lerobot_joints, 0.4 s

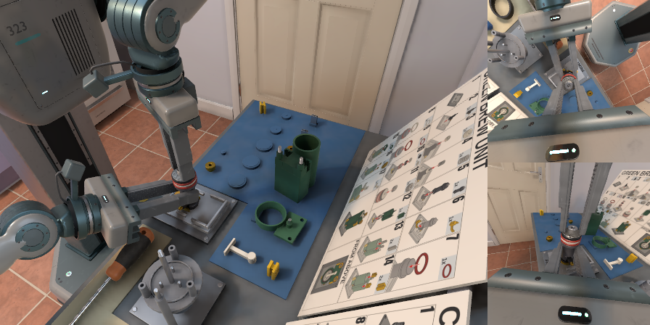R joints 57 64 -80 137 -138 18 25, 485 -80 55, 39 86 -34, 91 -42 0, 29. L joints 113 6 -103 104 -70 75 157, 487 -79 117, 0 0 -100, -90 44 0, 27. Torso joints 620. Camera 808 -386 538, -38 61 -70, 87 49 -4
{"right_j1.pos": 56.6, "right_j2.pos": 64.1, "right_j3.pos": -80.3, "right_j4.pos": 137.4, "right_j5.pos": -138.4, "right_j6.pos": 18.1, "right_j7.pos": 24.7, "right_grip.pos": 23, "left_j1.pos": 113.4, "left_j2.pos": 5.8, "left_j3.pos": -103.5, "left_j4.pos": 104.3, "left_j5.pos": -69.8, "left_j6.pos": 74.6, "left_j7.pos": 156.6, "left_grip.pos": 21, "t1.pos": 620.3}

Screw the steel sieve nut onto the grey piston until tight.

{"right_j1.pos": 56.6, "right_j2.pos": 64.1, "right_j3.pos": -80.3, "right_j4.pos": 137.4, "right_j5.pos": -138.4, "right_j6.pos": 18.0, "right_j7.pos": 24.7, "right_grip.pos": 15, "left_j1.pos": 113.7, "left_j2.pos": 5.7, "left_j3.pos": -103.8, "left_j4.pos": 104.2, "left_j5.pos": -69.5, "left_j6.pos": 74.3, "left_j7.pos": 158.8, "left_grip.pos": 21, "t1.pos": 620.2}
